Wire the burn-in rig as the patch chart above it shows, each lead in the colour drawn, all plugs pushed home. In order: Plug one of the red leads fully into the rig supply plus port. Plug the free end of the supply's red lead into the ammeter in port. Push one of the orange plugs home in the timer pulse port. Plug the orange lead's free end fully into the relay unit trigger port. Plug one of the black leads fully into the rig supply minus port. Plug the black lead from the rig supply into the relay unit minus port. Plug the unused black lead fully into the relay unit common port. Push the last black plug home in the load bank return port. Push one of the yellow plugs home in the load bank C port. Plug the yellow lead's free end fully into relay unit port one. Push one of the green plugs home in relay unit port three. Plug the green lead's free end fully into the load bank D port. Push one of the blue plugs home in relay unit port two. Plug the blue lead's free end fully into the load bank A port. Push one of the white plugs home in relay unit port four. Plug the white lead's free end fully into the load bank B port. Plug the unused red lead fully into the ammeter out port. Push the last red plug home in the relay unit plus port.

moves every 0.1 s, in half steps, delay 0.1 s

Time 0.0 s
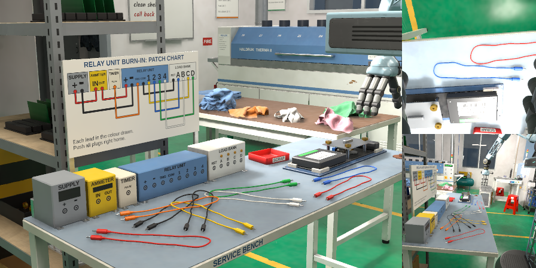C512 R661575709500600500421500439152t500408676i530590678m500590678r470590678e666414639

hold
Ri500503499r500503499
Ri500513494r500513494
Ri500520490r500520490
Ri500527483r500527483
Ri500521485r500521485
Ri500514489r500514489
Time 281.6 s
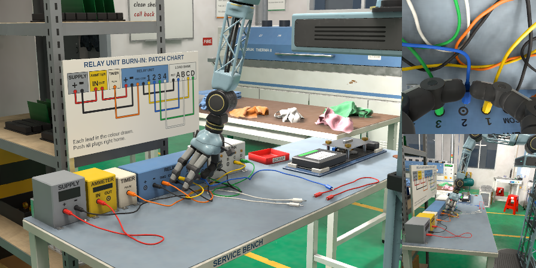C512 R500630681472596510433488427004t500483658i530594676m500511661r470595676e547453656

Rt500509494m500485490
Rt500506496i500498501m500490494r500498501
Rt500505497i500499500m500491495r500499501
hold
Ri500501500
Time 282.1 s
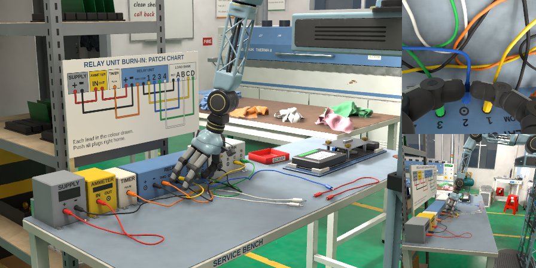C512 R500630680471595510431487429004t500483658i530593677m500511661r470594677e549454658

R499500502
R494498508
R493498512
R490498513
R489500510
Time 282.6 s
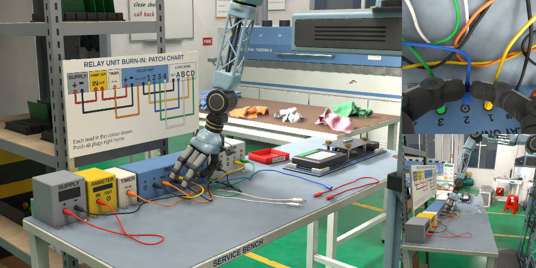C512 R499630682472595510431487429004t500483658i530594677m500511661r470594677e550454658

R490502509
R490504507
R492502509
R492500509t500506497m500490495r500501499
R492500509
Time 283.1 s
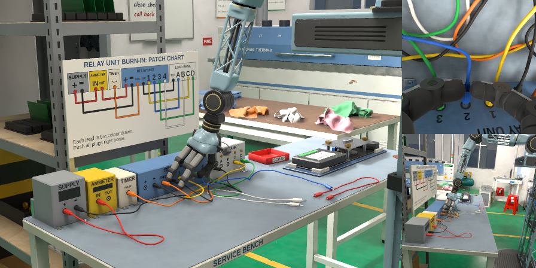C512 R497630684472595510431487429004t500483658i530594677m500511661r470594677e551456659

R492500508t500508496i500500499m500488493
Rt500509495m500486492
R496500505t500510495m500484491
R497500503t500511494i500501500m500483490
Rt500512493m500481488
Rt500513492m500480487
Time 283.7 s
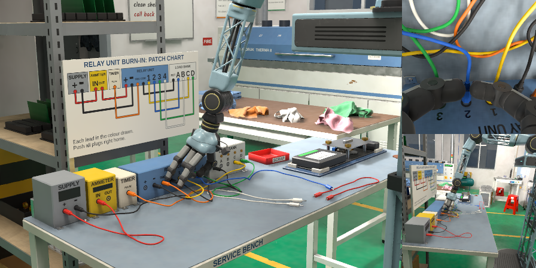C512 R496630685472595510431487429004t500484658i530595676m500511661r470595676e551456659

R497502501
R498504499
R495504502
R493504506
hold
R493502506
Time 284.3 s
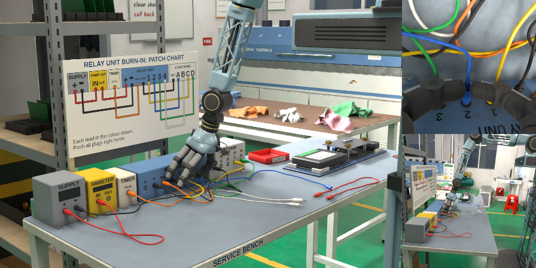C512 R496630685472595510431487429004t500484658i530595676m500511661r470595676e551456659

hold
hold
R495502502498500504500t500507496m500489494
R498500499496500505500t500501500m500499500
R498500499496500505500t500499500m500501500
R500500500496500505500
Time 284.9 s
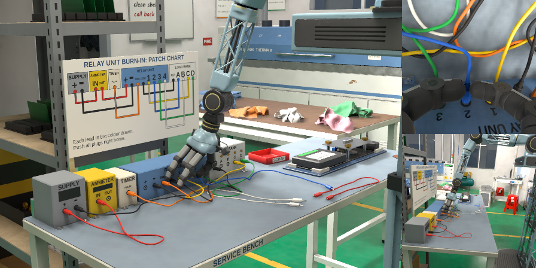C512 R496630685470595509431485429004t500483659i530595676m500511661r470595676e553457660

R498498499t500498500m500502500
Rt500498500m500502500
R500494500t500494500i500502499m500505500r500502499
R500490500t500493500i500515492m500507499r500513493
R503478499i500517491m500505499r500523487
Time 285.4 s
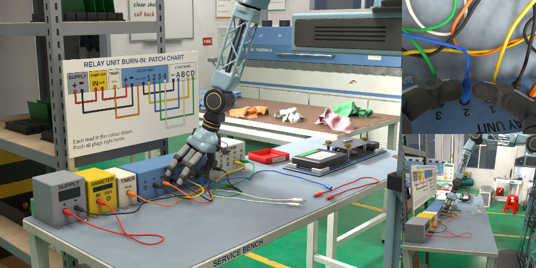C512 R495629685469595508432483429012t500480658i530596676m500515661r470596676e557457662

R507466494t500499500i500516490r500528481
R520452480t500502500i500516489
R532442466504498502500i500513490r500508493
R547438448513494501500t500502500e460412456
R554438443521492503500i500503497e431410433
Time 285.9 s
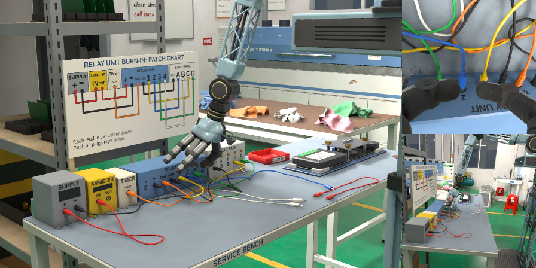C512 R500618680468594509432483428017t500478658i530622660m500519660r470625657e557446660

R545450452519494502500i500504496
R532468468511496500500
R516486488504498500500
Ri500503497
hold
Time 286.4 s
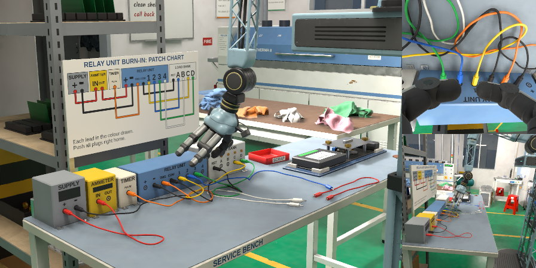C512 R509609672466592518435490424017t500479658i530621660m500519660r470624657e546431649

R498500499501500498500
hold
Ri500503497
hold
Rt500498503m500503503
Rt500483514i500503497m500518513
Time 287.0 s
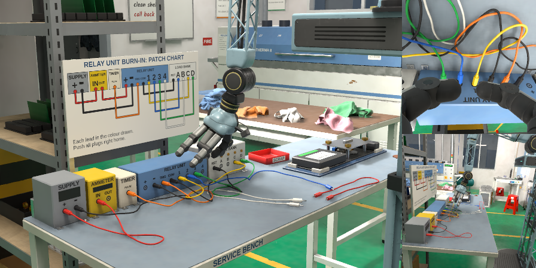C512 R509609672466592518435491424017t500479658i530620662m500519660r470624657e545431648

Rt500459521m500544520
Rt500442516i500503497m500558515
Rt500448505i500503497m500551504
Rt500465497i500503497m500531497
Rt500482495m500513497
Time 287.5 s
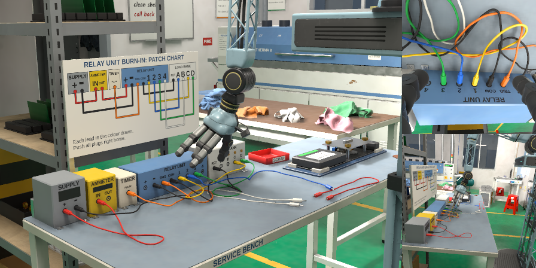C512 R509609672466592518435491424129t500425680i530617664m500577681r470624657e545431648

Ri500505496
Ri500506495
R498492505t500501500i500509492m500497500
R491480511t500505500m500493500
R472488529t500509500m500490500
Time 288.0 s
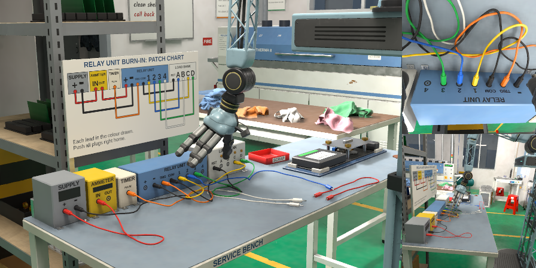C512 R508609672466592518435491424152t500409676i530619662m500589678r470624657e545431648

R449518552t500510500m500490500
R442546562t500510499m500490499
R452552553t500508500m500490500
R473542532t500507500m500490500
R487526514t500506500m500490500
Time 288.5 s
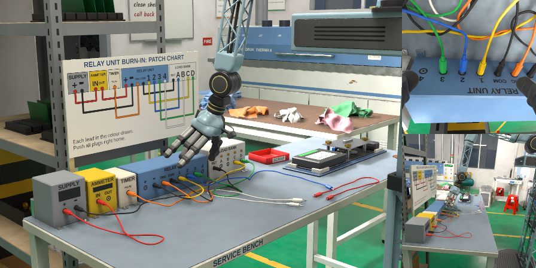C512 R498614683467593518435491424126t500423676i530621660m500572678r470624657e546439652

R494512504t500507500m500489500
R497504501t500507499m500489500
Rt500508499m500489500
Rt500508500m500488500
Rt500508500m500488500
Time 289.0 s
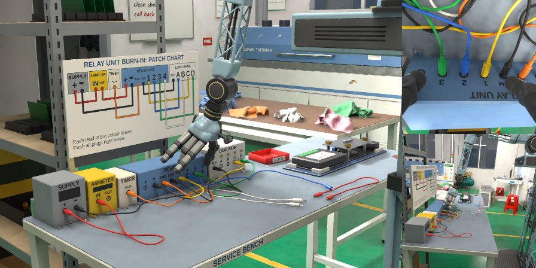C512 R496618685466592518435491424100t500433676i530621660m500556678r470624657e546443653

Rt500509500m500488500
Rt500510500m500489500
Rt500510500m500489500
Rt500509500m500489500
Rt500509500m500488500
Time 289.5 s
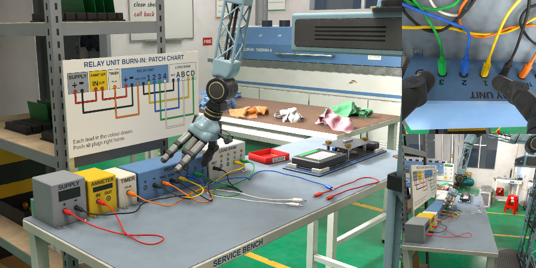C512 R496618685466592518435491424071t500445676i530621660m500539678r470624657e546443653

Rt500510500m500488500
Rt500511500m500488500
Rt500512500m500493500
Rt500512500m500494500
Rt500512500m500496500
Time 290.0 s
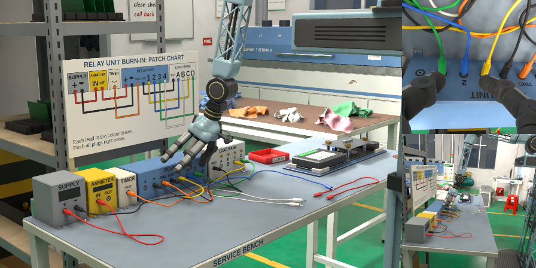C512 R496618685466592518435491424040t500459676i530621660m500522678r470624657e546443653

Rt500513500
Rt500513500
Rt500502499i500503497m500496499
Rt500506497i500501499m500487495r500496504
Rt500503500i500504497m500500499r500501500
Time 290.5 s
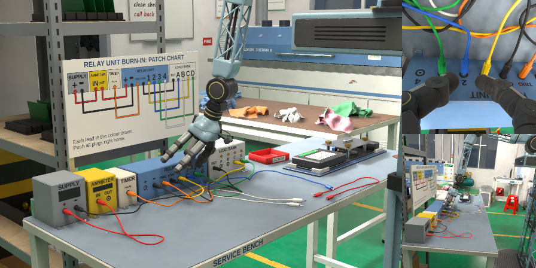C512 R496618685466592518435491424019t500475676i530621660m500518678r470624657e546443653

Rt500503500m500499500r500500499
Rt500507498i500501499m500493497r500498502
Rt500500501i500502498m500504502r500501499
Rt500499501m500504502
Rt500500502m500508503r500504496
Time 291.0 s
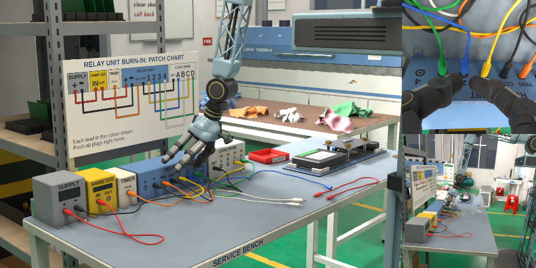C512 R496618685466592518435491424006t500480674i530623658m500510675r470621661e546443653

R500500500r500504496
R500506500t500501500
R501514498r500503497
R504524495
R506530496
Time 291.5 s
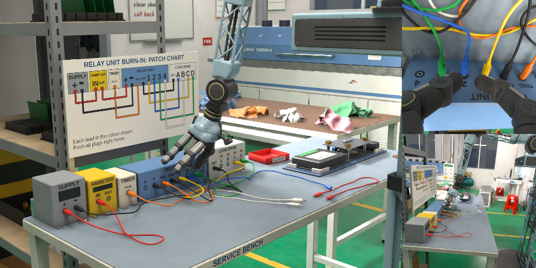C512 R496619685466592518435491424014t500480676i530625657m500517678r470621660e545444653

R505534498
R503532499r500503497
R500526500
R499520502
R498510504r500503497
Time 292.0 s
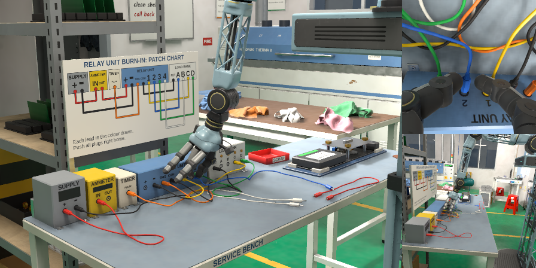C512 R497627684466593518435491424014t500480676i530625657m500517678r470620662e544451654

R499506502
R500502500r500503497
Rt500504500m500496500r500507494
Rt500505500m500495500r500507494
Rt500505500m500495500
